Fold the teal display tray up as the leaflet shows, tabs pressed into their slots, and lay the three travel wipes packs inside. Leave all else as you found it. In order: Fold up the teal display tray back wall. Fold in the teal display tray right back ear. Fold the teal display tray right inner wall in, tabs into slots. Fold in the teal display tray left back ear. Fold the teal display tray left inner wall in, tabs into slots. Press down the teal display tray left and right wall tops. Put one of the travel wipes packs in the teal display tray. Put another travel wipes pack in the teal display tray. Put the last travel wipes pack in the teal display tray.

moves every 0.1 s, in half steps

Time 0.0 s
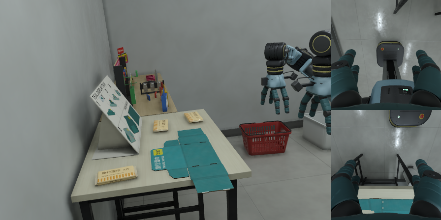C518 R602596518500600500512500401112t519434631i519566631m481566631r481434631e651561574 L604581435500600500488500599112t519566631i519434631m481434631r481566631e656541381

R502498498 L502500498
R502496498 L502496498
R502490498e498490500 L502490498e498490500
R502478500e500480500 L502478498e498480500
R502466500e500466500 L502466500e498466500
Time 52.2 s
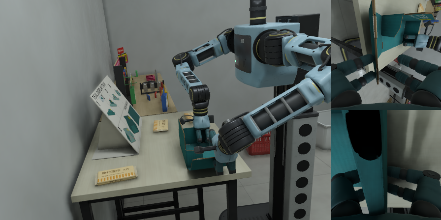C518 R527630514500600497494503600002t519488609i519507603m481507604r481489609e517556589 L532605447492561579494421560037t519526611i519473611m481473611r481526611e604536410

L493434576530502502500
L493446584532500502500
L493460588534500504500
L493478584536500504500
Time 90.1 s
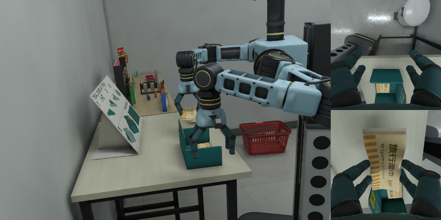C518 R517597531500600501600500496058t519463631i519537631m481537631r481463631e549548600 L526596433500600500400500493090t519553631i519447631m481447631r481553631e591556396

R549484370498482500500
R543490368498482500500
R533496368498484500500
R523500370
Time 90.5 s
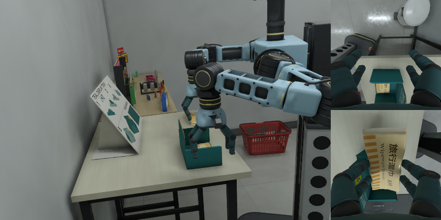C518 R524595506500600501600500507058t519463631i519537631m481537631r481463631e546547582 L526596433500600500400500493090t519553631i519447631m481447631r481553631e591556396

R515502382
R507506398
R503506426
R500504458
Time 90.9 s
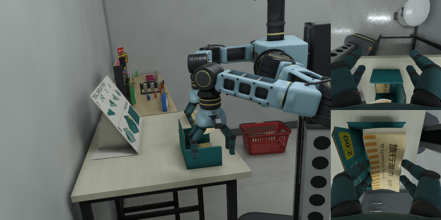C518 R525596490501600501600499508058t519463631i519537631m481537631r481463631e547546564 L526596433500600500400500493090t519553631i519447631m481447631r481553631e591556396

hold
hold
hold
hold
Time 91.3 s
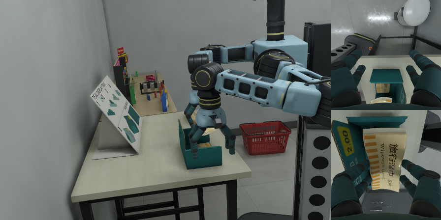C518 R525596489500600500600500508058t519463631i519537631m481537631r481463631e547546562 L526596434500600500400500493090t519553631i519447631m481447631r481553631e591556396

hold
R502498502
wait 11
R502534504
R502566504500502500500
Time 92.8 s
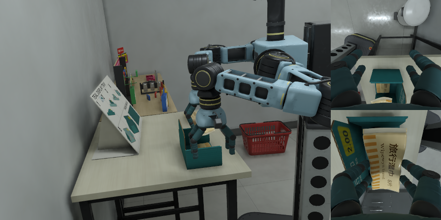C518 R525596489500600500600500508058t519463631i519537631m481537631r481463631e547547562 L526596433500600500400500493090t519553631i519447631m481447631r481553631e591556396

R502586506
R502584504
R502574502
R502562502
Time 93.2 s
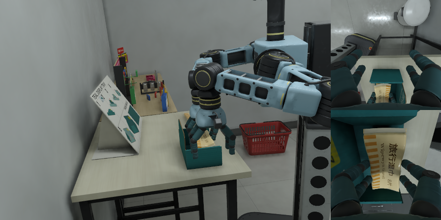C518 R525611489500600500600500507058t519463631i519537631m481537631r481463631e547553563 L526596433500600500400500493090t519553631i519447631m481447631r481553631e591556396

R502548502
R502536502m500499500r500501500
R502524502t500498500i500502500m500502500r500497500
R502514502t500491501i500509501m500509501r500491501
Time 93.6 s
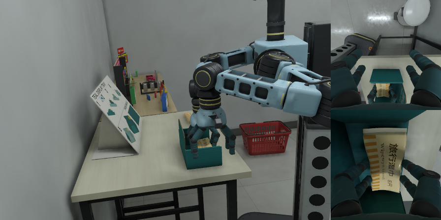C518 R525619489500600500600500507059t519463631i519537631m481538631r481462631e548556562 L526596433500600500400500493090t519553631i519447631m481447631r481553631e591556396

Rt500487500i500513500m500513500r500487500
Rt500489500i500511500m500512500r500489500
Rm500507500
Rt500498500m500503500
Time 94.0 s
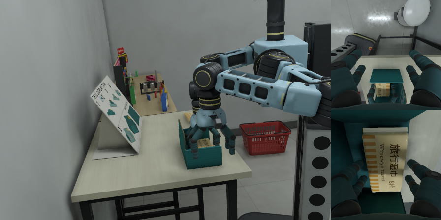C518 R525620489500600500600500507084t519449631i519550631m481550631r481450631e548557562 L526596433500600500400500493090t519553631i519447631m481447631r481553631e591556396

Ri500501500r500499500
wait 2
R502488500
R504474500
R506452500
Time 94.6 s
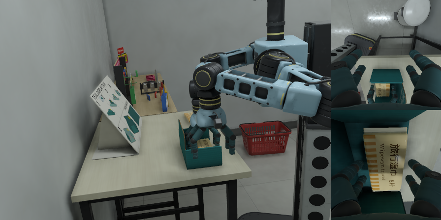C518 R525618489500600500600500507085t519449631i519551631m481551631r481449631e548556562 L526596433500600500400500493090t519553631i519447631m481447631r481553631e591556396

R510436502
R512426502
R514424508t500498500i500503500m500503500r500497500
R514434532500498500500e494482532
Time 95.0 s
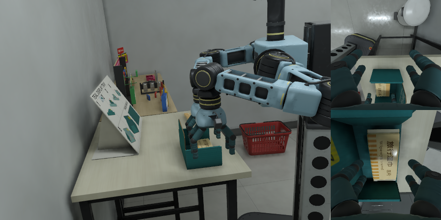C518 R526608489500600500600500507086t519449631i519551631m481551631r481449631e547551564 L526596433500600500400500493090t519553631i519447631m481447631r481553631e591556396

R511448564500496500500t500498500m500502500e490488562
R507466600500494500500
R503478628
R501486642502496498500
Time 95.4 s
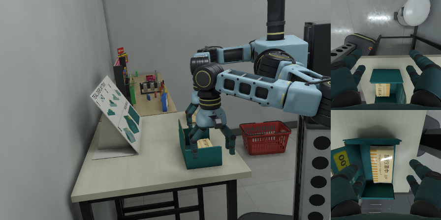C518 R527600503499600499600501509090t519447631i519553631m481553631r481447631e545549578 L526596433500600500400500493090t519553631i519447631m481447631r481553631e591555396

R501490648502496498500
R499494650
R497496650502496498500
R497500650
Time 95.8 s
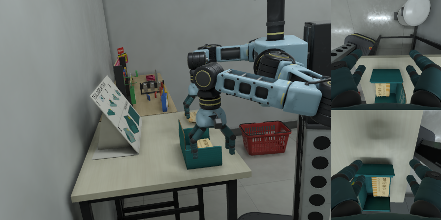C518 R527598527499600499599501511090t519447631i519553631m481553631r481447631e549549601 L526596433500600500400500493090t519553631i519447631m481447631r481553631e591555396

R497502650502496498500
R497504650
R495504650502496500500
R495506650
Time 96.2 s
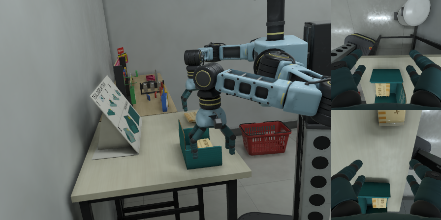C518 R526598549500600499599500513090t519447631i519553631m481553631r481447631e560550620 L526596434500600500400500493090t519553631i519447631m481447631r481553631e591555396

R495506650502496500500
R495508646502496498500
R495508638
R495510620502496500500
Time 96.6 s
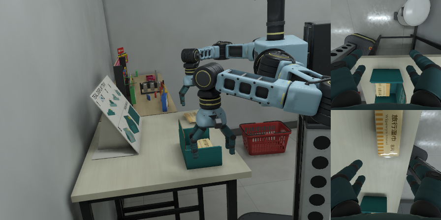C518 R525600576500600500599500515090t519447631i519553631m481553631r481447631e575550634 L526596434500600500400500493090t519553631i519447631m481447631r481553631e591555396

R495510600
R497506564
hold
R502500510
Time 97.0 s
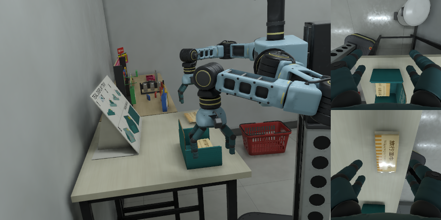C518 R524601589500600500599500517090t519447631i519553631m481553631r481447631e582551638 L526596434500600500400500493090t519553631i519447631m481447631r481553631e591555396

R502500502500500500500
hold
hold
R502536500
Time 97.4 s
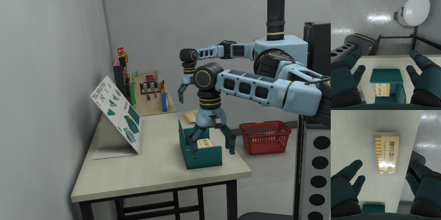C518 R524601589500600500599500517090t519447631i519553631m481553631r481447631e582551638 L526596434500600500400500493090t519553631i519447631m481447631r481553631e591555396

R502572500500500498500
R502598500
R502598500
R504586500
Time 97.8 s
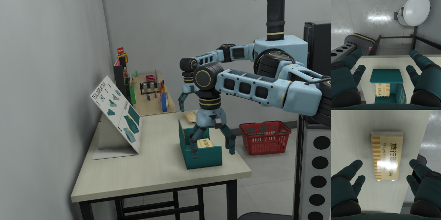C518 R524612589501600500599499517090t519447631i519553631m481553631r481447631e582556638 L526596434500600500400500493090t519553631i519447631m481447631r481553631e591555396

R504570500
R504550500t500503501i500494501m500495501r500506501
R502534500t500504500i500496500m500496500r500504500
R502518500t500511500i500489500m500489500r500511500
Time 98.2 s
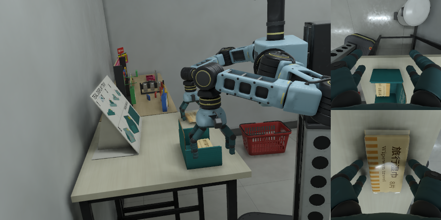C518 R524624589501600500599499517085t519449632i519550632m481550632r481450632e582560637 L526596434500600500400500493090t519553631i519447631m481447631r481553631e591555396

R502510500t500510499i500490499m500490499r500510499
Rt500500499i500499500m500499500r500502500
Rt500505500i500492500m500493500r500508500
Rt500507500i500490500m500491500r500511500
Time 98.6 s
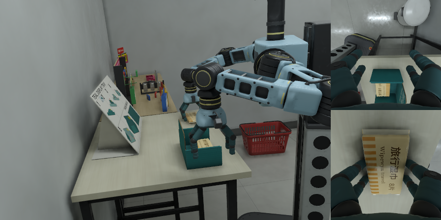C518 R524625589500600500599500517072t519455631i519544631m481543631r481456631e582560637 L526596434500600500400500493090t519553631i519447631m481447631r481553631e591555396

hold
Rt500506499i500491499m500491499r500510499
R502502502t500506499i500492499m500492499r500509499
Rt500505500i500494500m500494500r500507500
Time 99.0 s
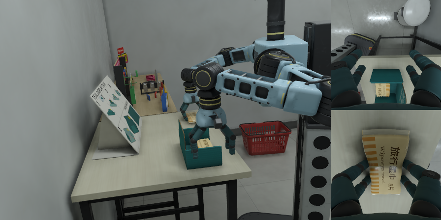C518 R524625589500600500599500517058t519463630i519537631m481536631r481463631e582560637 L526596434500600500400500493090t519553631i519447631m481447631r481553631e591555396

Ri500495500m500496500
Rr500505500
Rt500502500i500496500m500497500r500504500
Ri500497500m500498500
Rr500503500
R502500502t500501500i500498500
R502494502m500499500
R502482502
R502468500r500502500
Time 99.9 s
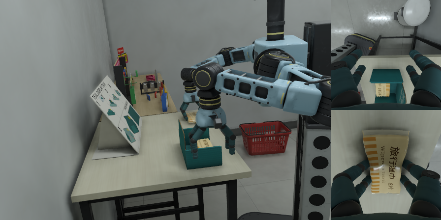C518 R524624589501600500599499517058t519463631i519537631m481537631r481463631e582560637 L526596434500600500400500493090t519553631i519447631m481447631r481553631e591555396

R502450490
R504434474500502500500e484470496
R502424448500504500500e468472486
R503422420500506500500e450470474
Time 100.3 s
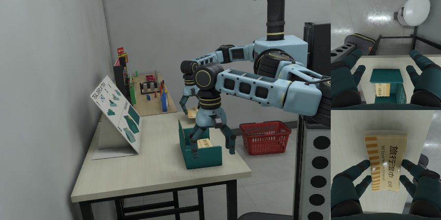C518 R524613584500600500599500515058t519463631i519537631m481537631r481463631e580556637 L526596434500600500400500493090t519553631i519447631m481447631r481553631e591556396

R503428396e434480457
R503436382500504500500e424480445
R505446374500504500500
R505454370498504500500i500498500
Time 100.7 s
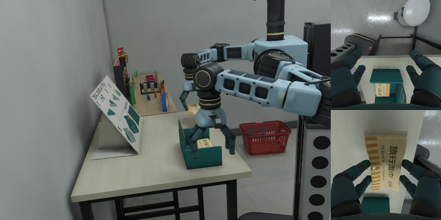C518 R524603564500600501599500512058t519463631i519537631m481537631r481463631e568552629 L526596434500600500400500493090t519553631i519447631m481447631r481553631e591556396

R505462368498504500500
R505470366
R505474364498504500500
R505478364
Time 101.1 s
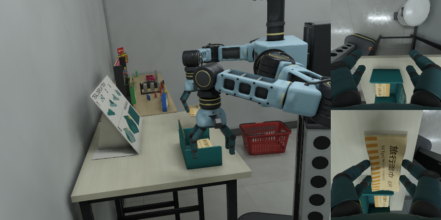C518 R524598541501600500599499510058t519463631i519537631m481537631r481463631e556550613 L526596433500600500400500493090t519553631i519447631m481447631r481553631e591556396

R505482362498504500500
R505486362
R505488362498504502500
R505492362
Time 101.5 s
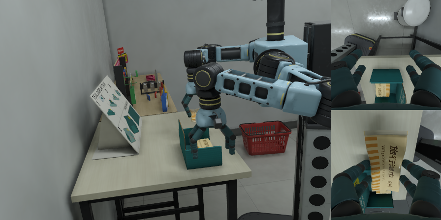C518 R525596521501600500600499509058t519463631i519537631m481537631r481463631e547548593 L526596433500600500400500493090t519553631i519447631m481447631r481553631e591556396

R505496366498504502500
R505500370
R503502382
R503504398
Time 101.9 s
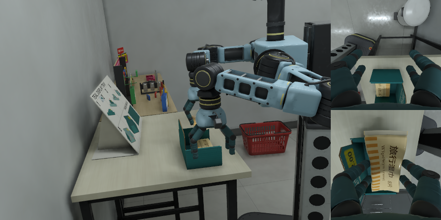C518 R525596496501600501600499507058t519463631i519537631m481537631r481463631e546547572 L526596433500600500400500493090t519553631i519447631m481447631r481553631e591556396

R503504426
R502502460
R500500486
hold
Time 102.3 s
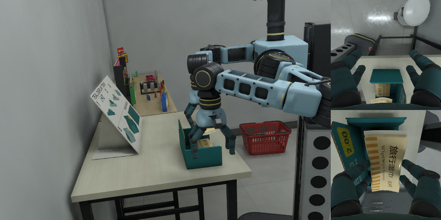C518 R525596489501600500600499507058t519463631i519537631m481537631r481463631e547547562 L526596433500600500400500493090t519553631i519447631m481447631r481553631e591556396

hold
hold
hold
hold
hold
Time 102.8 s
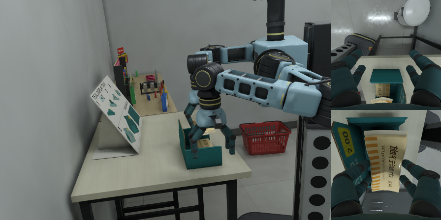C518 R525596489501600500600499507058t519463631i519537631m481537631r481463631e547547562 L526596433500600500400500493090t519553631i519447631m481447631r481553631e591556396

hold
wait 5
R502544502500502502500
R502586502
R502600502
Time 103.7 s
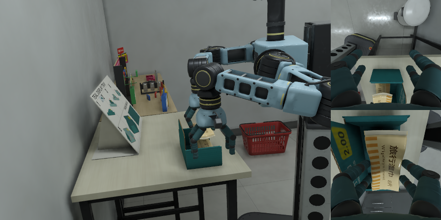C518 R525602489500600500600500506058t519463631i519537631m481537631r481463631e547549563 L526596433500600500400500493090t519553631i519447631m481447631r481553631e591556396

R502582502
R504554502
R504536502t500501500
R504522502t500498500i500501500m500502500r500498500
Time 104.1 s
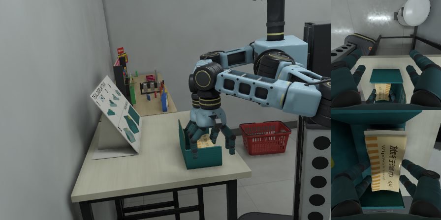C518 R525614489500600500600500506058t519463631i519537631m481537631r481463631e547554563 L526596433500600500400500493090t519553631i519447631m481447631r481553631e591556396

R502514502t500491500i500508500m500509500r500491500
Rt500488500i500512500m500513500r500487500
Rt500489500i500511500m500512500r500489500
Rm500507500
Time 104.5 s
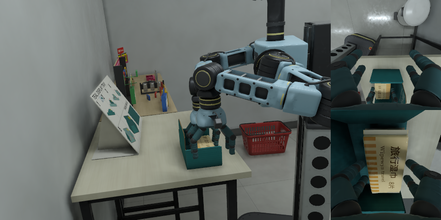C518 R525616489500600500600500506080t519452631i519547632m481548631r481452631e547555563 L526596433500600500400500493090t519553631i519447631m481447631r481553631e591556396

Rt500498500r500497500
hold
hold
R502488500
R504472500
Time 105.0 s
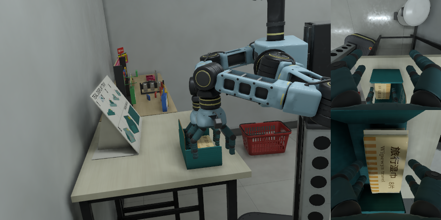C518 R525616489500600500600500506086t519449631i519551631m481551631r481449631e547555563 L526596433500600500400500493090t519553631i519447631m481447631r481553631e591556396

R510442502
R518418506t500497500i500502500m500503500r500497500
R518408520
R514410536t500498500r500498500
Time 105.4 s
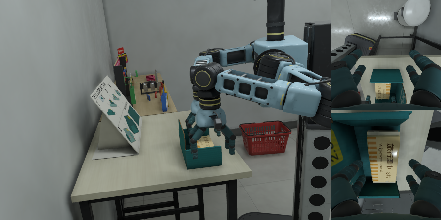C518 R526606489500600499600500506088t519448631i519552632m481552632r481448631e547550564 L526596433500600500400500493090t519553631i519447631m481447631r481553631e591556396

R503416562
R493416582
R481422594
R471430594
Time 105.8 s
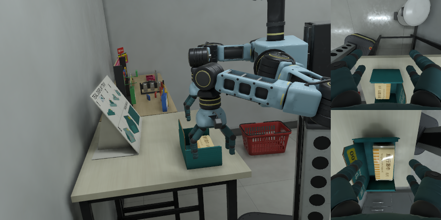C518 R526590501499600499600501506090t519447631i519553632m481553632r481447631e546544576 L526596434500600500400500493090t519553631i519447631m481447631r481553631e591556396

R467440582
R467452566
R476468540
R488484520
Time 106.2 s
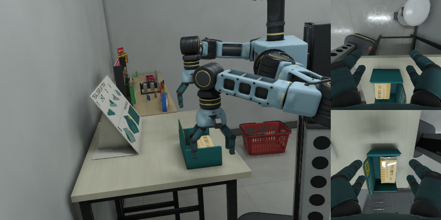C518 R520581513500600499600500506090t519447631i519553632m481553632r481447631e546540584 L526596434500600500400500493090t519553631i519447631m481447631r481553631e591556396

hold
hold
hold
hold
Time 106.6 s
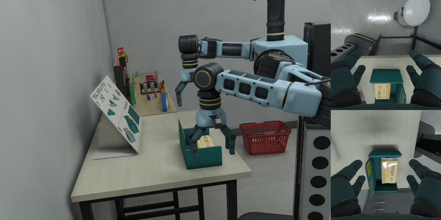C518 R520581514500600500600500506090t519447631i519553632m481553632r481447631e546540585 L526596433500600500400500493090t519553631i519447631m481447631r481553631e591556396

hold
hold
hold
hold
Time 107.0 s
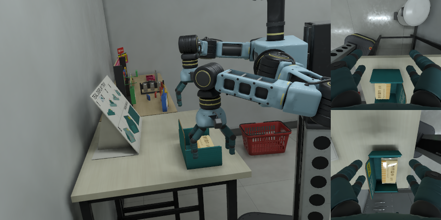C518 R520581514500600500600500506090t519447631i519553632m481553632r481447631e546540584 L526596433500600500400500493090t519553631i519447631m481447631r481553631e591556396

done
